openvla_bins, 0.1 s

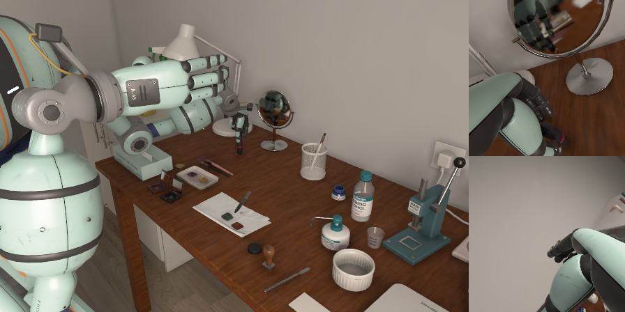R -77 -141 596, 21 -42 88, 98 7 -20, 96, tips 15 -12 123, 21 106 124, 4 106 125, -13 107 122. L 23 -69 1431, 2 89 46, -32 44 -84, 36, tips 15 -21 125, 23 -72 125, 6 -73 125, -10 -40 66. Camera 1412, -3 -89 -46

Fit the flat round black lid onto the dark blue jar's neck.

128 128 128 128 128 128 255 128 128 128 128 128 128 128 128 128 128 128 128 127 121 124 128 128 128 96 128 128 128 128 128 128 128 128 128 128 128 128
